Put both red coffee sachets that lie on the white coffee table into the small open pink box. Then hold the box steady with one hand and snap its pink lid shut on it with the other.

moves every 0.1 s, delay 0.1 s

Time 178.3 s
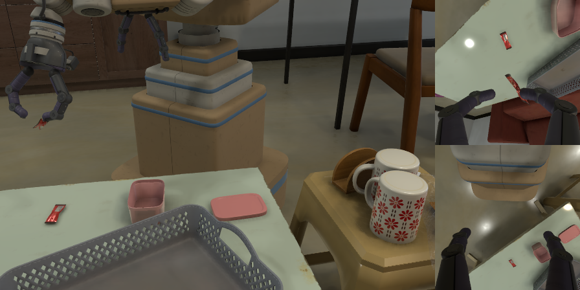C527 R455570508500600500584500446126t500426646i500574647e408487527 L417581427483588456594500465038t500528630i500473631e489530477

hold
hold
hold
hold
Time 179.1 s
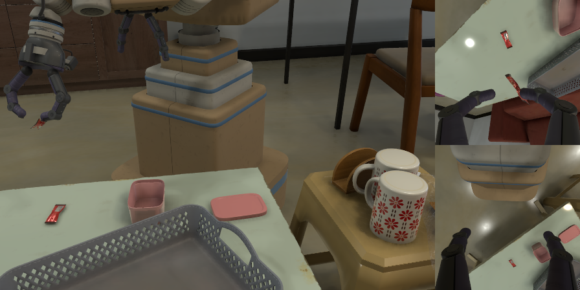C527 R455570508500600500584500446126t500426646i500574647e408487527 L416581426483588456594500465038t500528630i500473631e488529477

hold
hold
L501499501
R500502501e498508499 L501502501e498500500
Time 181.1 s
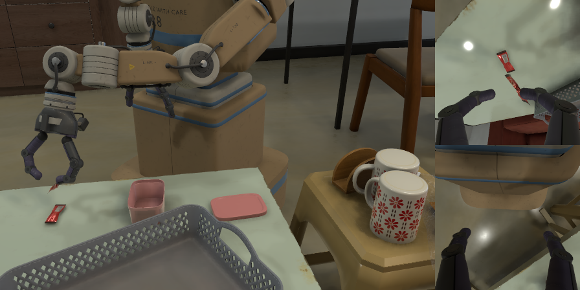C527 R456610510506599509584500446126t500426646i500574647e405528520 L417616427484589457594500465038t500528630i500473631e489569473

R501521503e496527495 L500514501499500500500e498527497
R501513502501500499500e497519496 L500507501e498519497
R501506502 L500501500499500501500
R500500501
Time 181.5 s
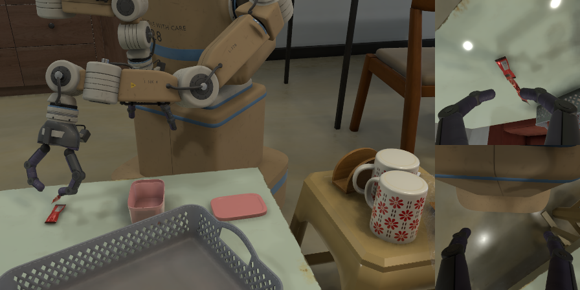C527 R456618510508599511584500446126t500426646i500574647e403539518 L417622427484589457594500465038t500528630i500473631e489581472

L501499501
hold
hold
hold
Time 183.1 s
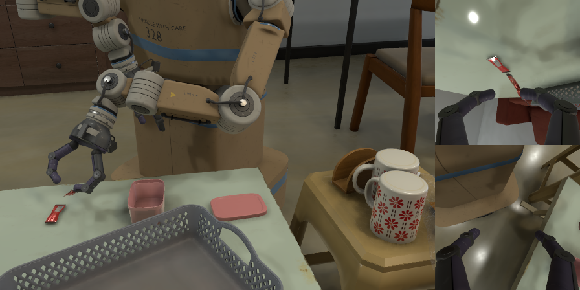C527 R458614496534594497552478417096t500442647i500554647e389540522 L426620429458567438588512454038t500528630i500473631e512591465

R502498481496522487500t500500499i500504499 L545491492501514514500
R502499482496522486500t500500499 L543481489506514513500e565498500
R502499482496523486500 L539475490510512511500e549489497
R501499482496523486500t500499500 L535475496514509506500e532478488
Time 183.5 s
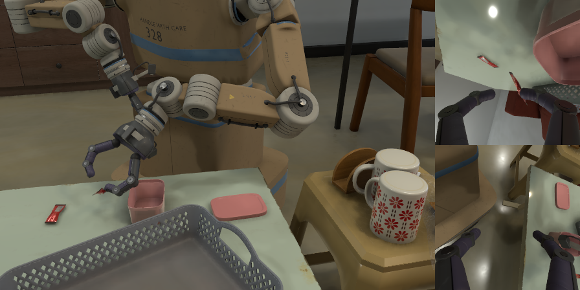C527 R459613488547586479518467407095t500443646i500555647e381549527 L443615427436558450574529439038t500528630i500473631e542591460

R501499483496522487500 L532481503517506500500
R502499483496522486500 L527488507518502493500
R502499483496522487500 L520496508517499488500e488464474
R502500482496523487500 L514500507515497485500e480459473
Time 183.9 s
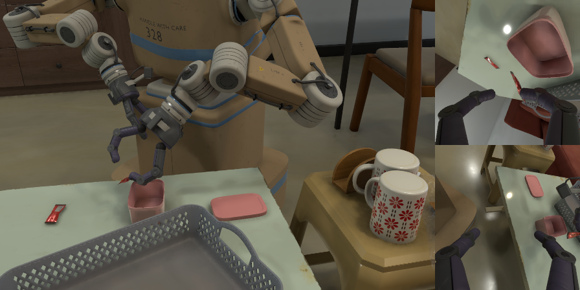C527 R460613480552575459482463409097t500442646i500556647e376559532 L455610429434568468571541443038t500528630i500473631e552582455

R503500482496523486500 L511501505513497483500e475458475
R503500482496522486500 L507501504512497482500e471455478
R503500482496522487500 L505502504511496482500e470450481
R504500482496523487500 L504502503510496482500e468449486
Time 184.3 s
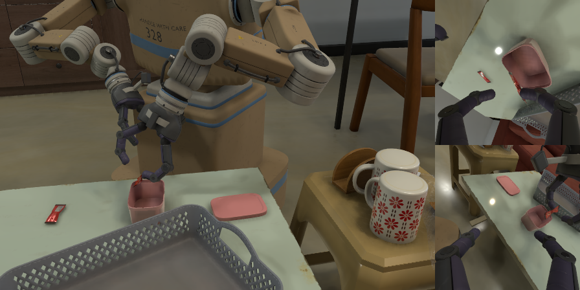C527 R461614471549563440448466422097t500442646i500556647e375571537 L459612432453586480582533453038t500528630i500473631e544565445

R504500483496522487500 L503502502509496482500e464455492
R504501482496522487500e515527510 L502501501509496481500e459458497
R504501481495523487500e519523506 L501501501509496481500
R504501480495523487500e523519501 L500501501508497484500
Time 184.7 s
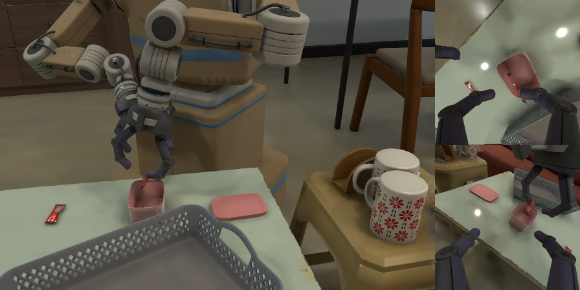C527 R462614463538552423421475444097t500442646i500556647e381582541 L461614432477597490591517462038t500528630i500473631e530546441

R504502479496523486500e527515496 L499500501507497486500
R504502479496521487500e530509491 L500499501505498489500
R504502479495520489500e533504488 L500499501503499492500
R505503479496518490500e535503488 L500499501502499494500
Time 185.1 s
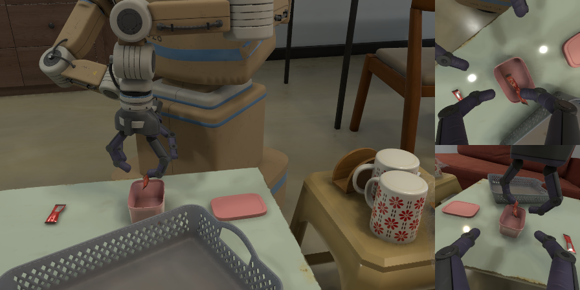C527 R463615454521543412404490473097t500442646i500557647e391588540 L462614432496600499594503466038t500528630i500473631e516536443

R505503481496515492500e533502490 Le486492505
R504504484497510495500e525502494
R503504487498505497500 L500499501500500499500
R501503493 L500499502
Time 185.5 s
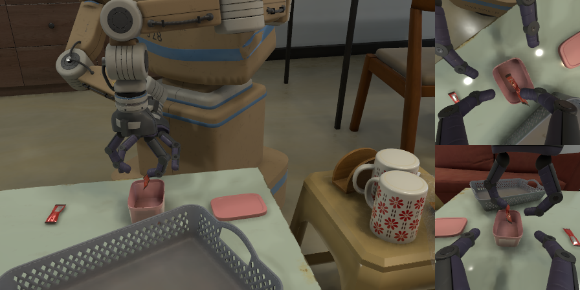C527 R464618446508538408400499491097t500442646i500557647e403589536 L462614432500600500594500467038t500528630i500473631e511533445

hold
hold
L500498501
R500498501
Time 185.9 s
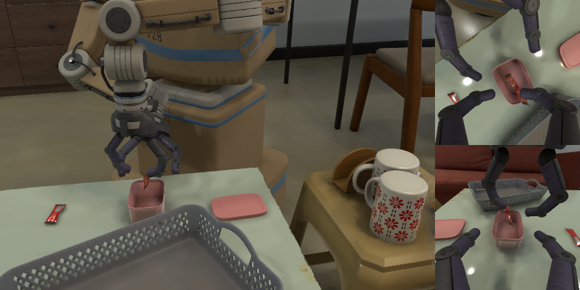C527 R464619445508538408400500492097t500442646i500557647e405590536 L462614433501600500594499467038t500528630i500473631e511534445

hold
R500497501
R500496501 L499499501
hold
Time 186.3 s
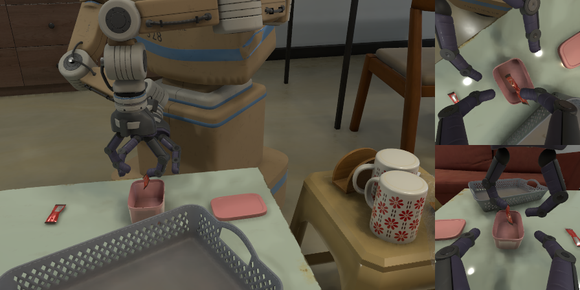C527 R464618445508538408400500492097t500442646i500557647e405590536 L462614432501600500594499467038t500528630i500473631e510533445

hold
hold
hold
hold
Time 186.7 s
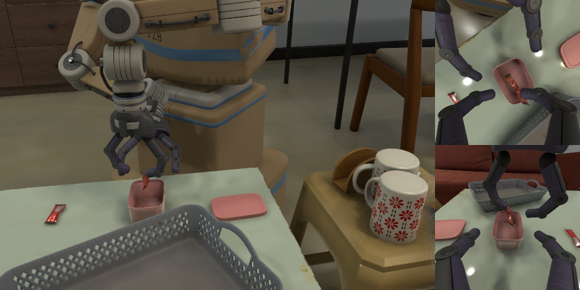C527 R464618445508538408400500492097t500442646i500557647e405590536 L461614432501600500594499467038t500528630i500473631e510534445

Re498493494
Rt500502500i500499500e496488491
R500503498t500505500i500495500
R500511493t500512501i500484501
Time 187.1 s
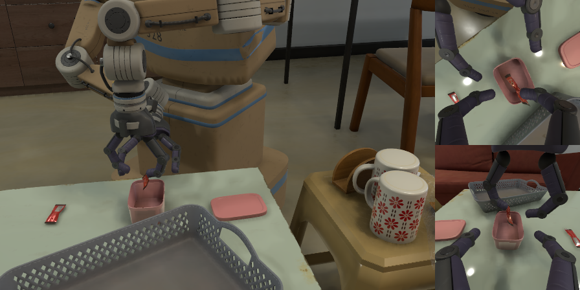C527 R464618445508537408400500492096t500443646i500556647e404587534 L461614432501600500594499467038t500528630i500473631e510534445

R500516490500501500500t500505501i500493501e513511505
R500517489t500511500i500483500
R500517489t500495499i500506499
R500516489i500508499
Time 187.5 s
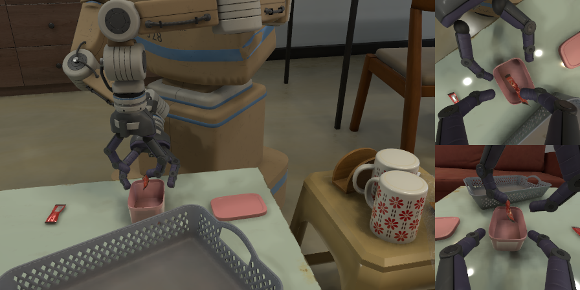C527 R464625440507538408400500493071t500454647i500542647e408589535 L461614432501600500594499467038t500528630i500473631e510534445

R500511493e509498498
hold
hold
hold
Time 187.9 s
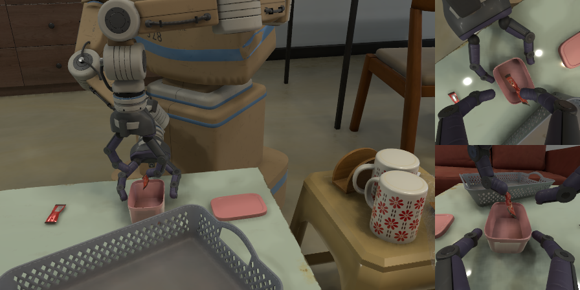C527 R464629438507537408400500492089t500447646i500552646e412589534 L461614432501600500594499467038t500528630i500473631e510534445

Rt500503500i500498500
Rt500508500i500495500 L500500501e499497502
Rt500507500 L500502501500500501500e499498500
Rt500503500i500495500 L500504501e501499501
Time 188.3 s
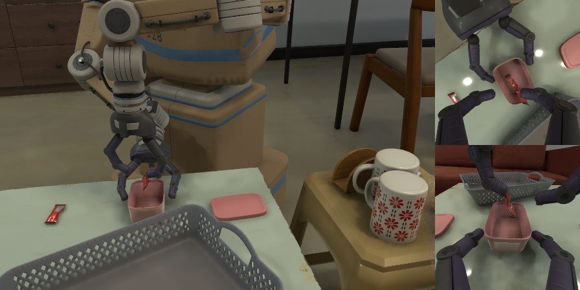C527 R464629438507538408400500492082t500452646i500550646e412589534 L461615432501600500594499467038t500528630i500473631e510533446

Ri500495500 L501505501500500502500e501501498
Rt500501500i500495500 L500506501499500502500e503502499
Ri500495500 L501506501499500503500e505504497
Rt500503500i500495500 L501506502e505502499
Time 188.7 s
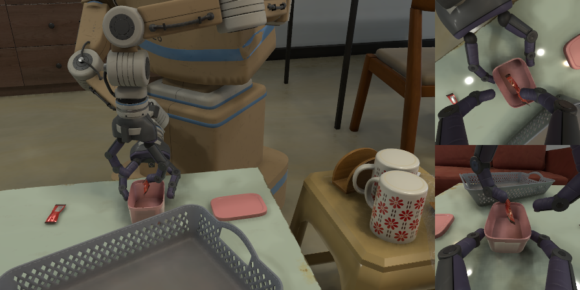C527 R464629438507538408400500492075t500453646i500545646e412589534 L461617432498600500594501467038t500528630i500473631e512533445

Rt500503500i500495500 L500506502500500503500e503501498
Rt500503500i500495500 L500506501e502503499
Rt500505500i500495500 L501506501500500502500e503503499
Rt500505500i500495500 L500505501e502501501
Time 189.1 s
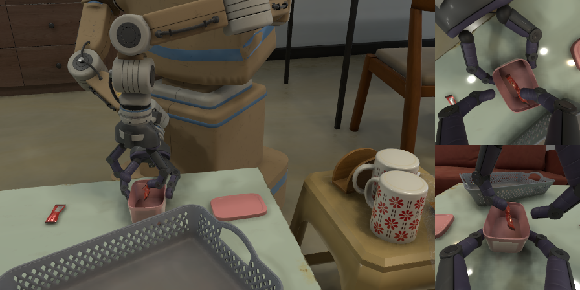C527 R464629438507538408400500492066t500456646i500539646e412589534 L461621433495600500594505467038t500528630i500473631e514533444

Rt500502500i500496500 L500504501e499500501
Rt500506500i500490499 L502501502e501499501
Rt500510499i500483497 L506499502
Rt500511499i500482497 L508498502
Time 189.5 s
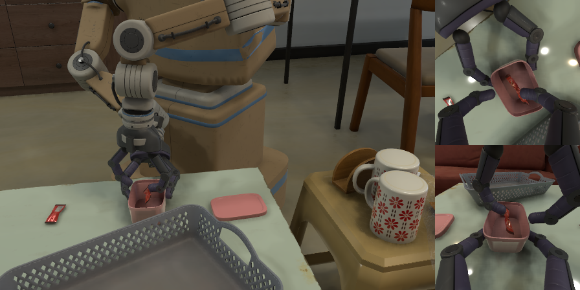C527 R464629438507538408400500492063t500458646i500538647e412589534 L462623433494600499594506467038t500528630i500473631e514533444

Rt500513498i500482497 L510498501
L510498501
L510498502
Ri500482497 L510499502
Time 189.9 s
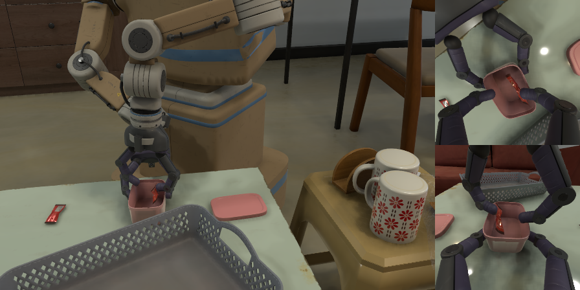C527 R464629438507538408400500492062t500459646i500537646e412589534 L466623433494600499594506467038t500528630i500473631e518532443

L510499502
L510498502
L509498501
L508498501
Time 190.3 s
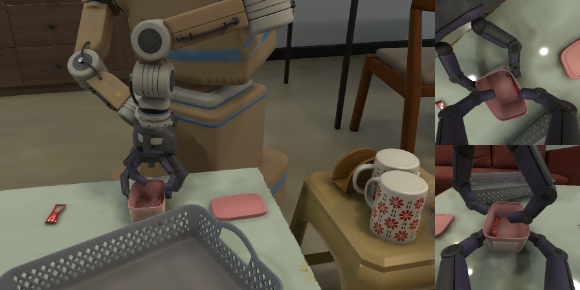C527 R464629438507538408400500492062t500459646i500537647e412589534 L469623433494600499594506467038t500528630i500473631e522532442

L508499501
L506498502
L505498501
hold
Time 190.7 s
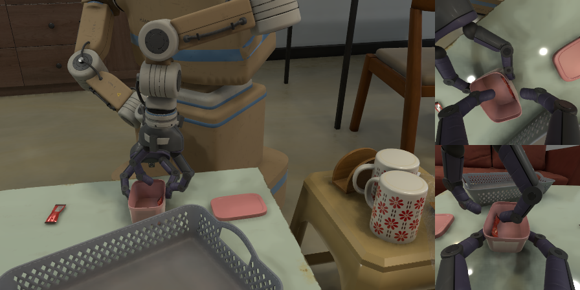C527 R464629438507538408400500492062t500459646i500537647e412589534 L472623434494600499594506467038t500528630i500473631e525532442

hold
hold
L494490501499500501500
L486481500498500501500
L471477498494500501500
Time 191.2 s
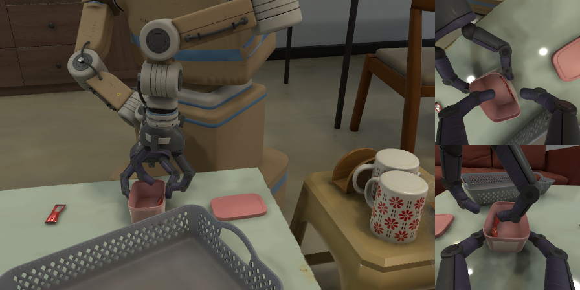C527 R464629438507538408400500492062t500459646i500537647e412589534 L472622433493600499594506467038t500528630i500473631e526532442

L458480496491500502500
L449486496488500503500
L446491496486500503500
L444496496484500504500
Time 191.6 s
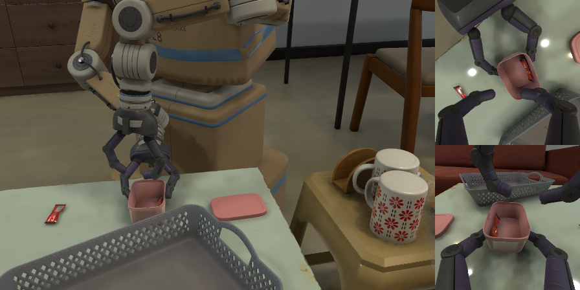C527 R464629438507537408400500492062t500459646i500537647e412589534 L457614431491599488594505466038t500528630i500473631e513528445

L444501495484501504500e450505525
L444506495484501504500
L445510495485500504500
L454516496488500503500
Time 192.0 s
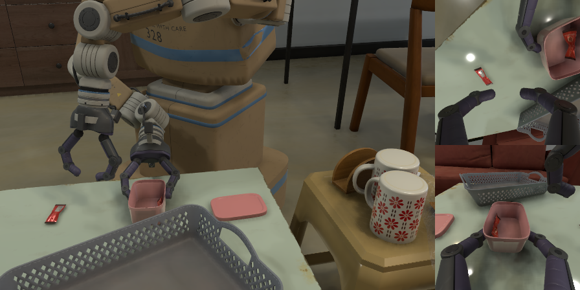C527 R464629438507538408400500492062t500459646i500537647e412589534 L433615429486594468594501465038t500528630i500473631e492530455

L465520496491501503500
L478519498
L489516499497500501500
L497509500
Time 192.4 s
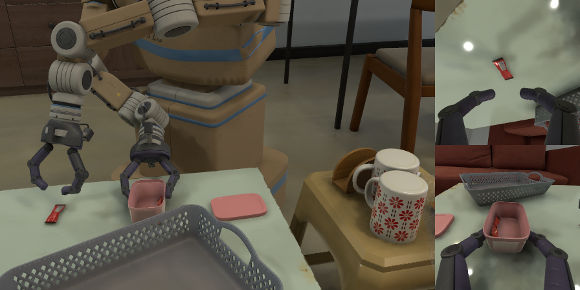C527 R464629438507538408400500492062t500459646i500537647e412589534 L419621427483589457593500464038t500528630i500473631e479539467

L500503500
hold
R500499500
hold
hold
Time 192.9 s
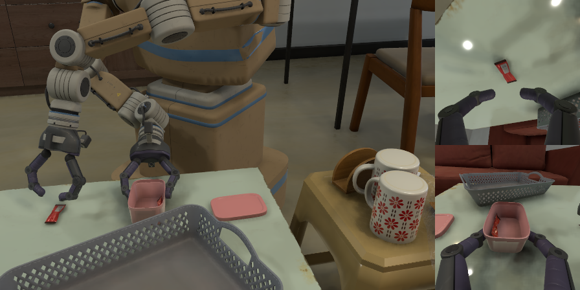C527 R464629438507537408400500492062t500459646i500537647e412589534 L417625426483588456593500464038t500528630i500473631e477542469

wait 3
L502499501
hold
L502498501
hold
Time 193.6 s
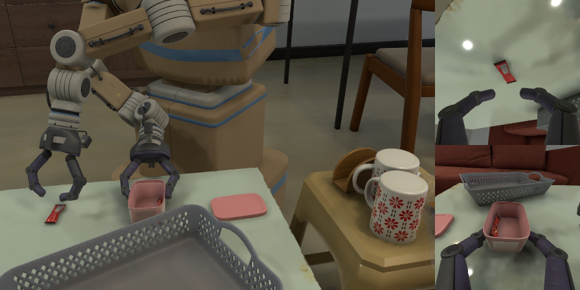C527 R464629437507537408400500492062t500459646i500537647e412589534 L417625426483588456593500464038t500528630i500473631e477542468

hold
L501513500
L501526500500499500500e496528508
L501528500e496531509
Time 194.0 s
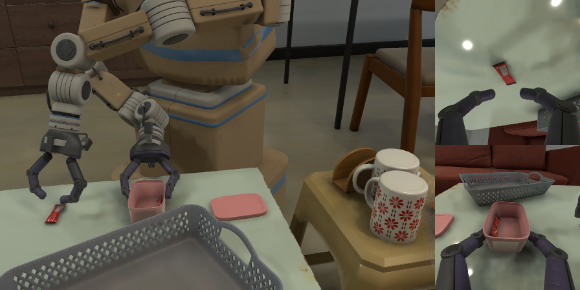C527 R464629438507537408400500492062t500459646i500537647e412589534 L417628426483588456594500465038t500528630i500473631e477543468

R500498501 L502517500e497521507
L501508501
hold
hold
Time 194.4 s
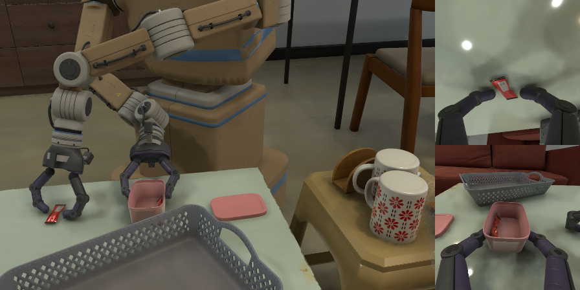C527 R464629438507537408400500492062t500459646i500537647e412589534 L417635426484588456594500465038t500528630i500473630e476551471

hold
Lt500495500i500505500
hold
hold
Lt500497500i500505500
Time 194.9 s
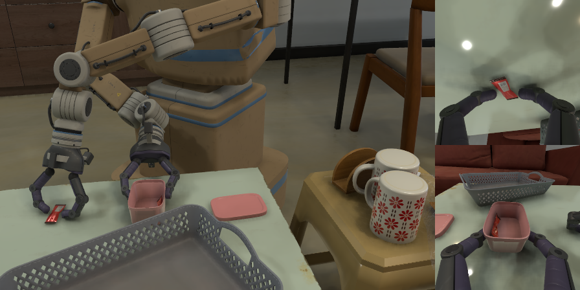C527 R464629438507537408400500492062t500459646i500537647e412589534 L417635426484588456594500465031t500524630i500476630e476552471

hold
Lt500503500i500504500
Li500504501
Li500504501
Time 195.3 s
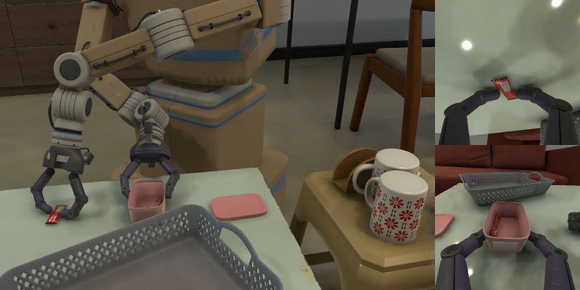C527 R464629438507537408400500492062t500459646i500537647e412589534 L417635426484588456594500465024t500522629i500481630e476552471

Li500504501
Li500505501
Li500505500
Li500505500
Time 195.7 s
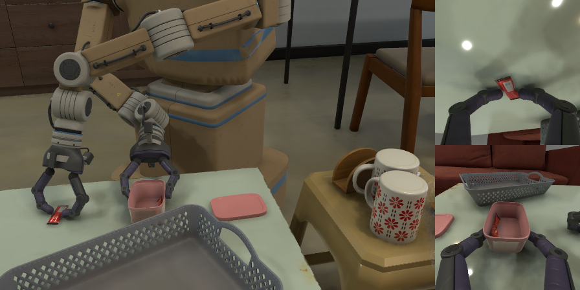C527 R464629438507537408400500492062t500459646i500537647e412589534 L417635426484588456594500465023t500525629i500486630e476552471

Li500505500
Li500505500
Li500505500
Li500505500
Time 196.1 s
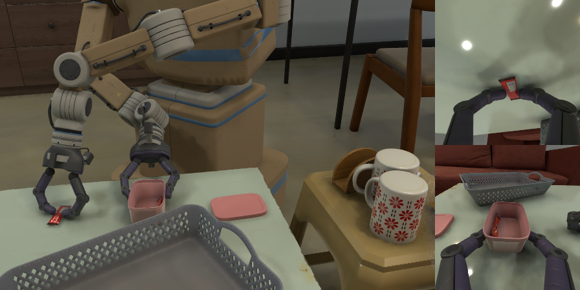C527 R464629438507537408400500492062t500459646i500537647e412589534 L417635426484588456594500465017t500525629i500492630e476552471

Li500505500
Li500505500
Lt500496501i500501500
Lt500493500i500503498
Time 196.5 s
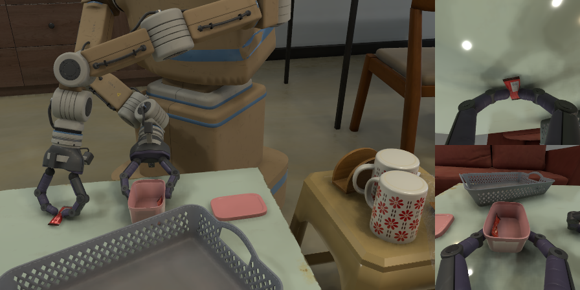C527 R464629438507537408400500492062t500459646i500537647e412589534 L417635426484588456594500465011t500525629i500497630e476552471

Lt500491498i500505496
Lt500491498i500508495
hold
Lt500497500i500504499
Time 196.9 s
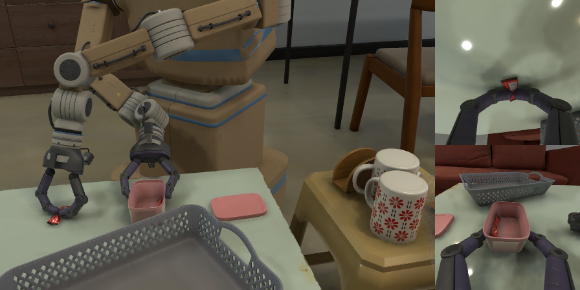C527 R464629438507537408400500492062t500459646i500537647e412589534 L417635426484588456594500465002t500518629i500500628e476552471

Lt500498500i500502500
Li500503500
Lt500496499i500504500
Li500505499
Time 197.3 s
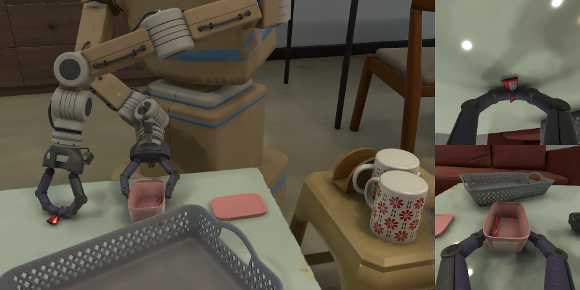C527 R464629438507537408400500492062t500459646i500537647e412589534 L417635426484588456594500465000t500517630i500500629e476552471

Lt500495498i500506497
Lt500494497
L502494501t500493497i500507496
L503487501
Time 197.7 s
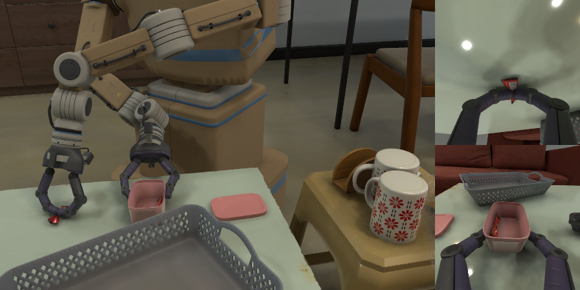C527 R464629438507537408400500492062t500459646i500537647e412589534 L417635426484588456594500465000t500515630i500502629e476552471

L507476501501500500500t500496499i500505497
L513467502502499500500t500498499i500503498
L525462502506498499500t500497499
L538462503510497497500i500504497
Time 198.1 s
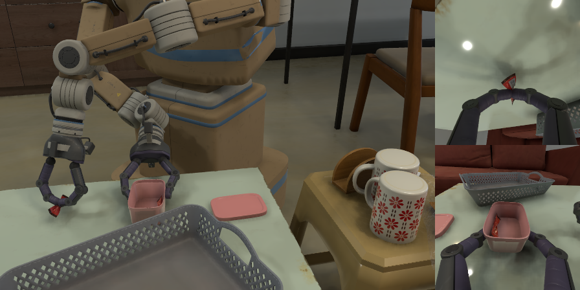C527 R464629438507537408400500492062t500459646i500537647e412589534 L419627426484589457594500466000t500514630i500501630e480545465

L549469503515495495500t500496498i500505497e534473473
L555478504517494494500i500506496e537474477
L558489504519494494500t500495497e537476480
L559498505520494494500i500506496e537482483
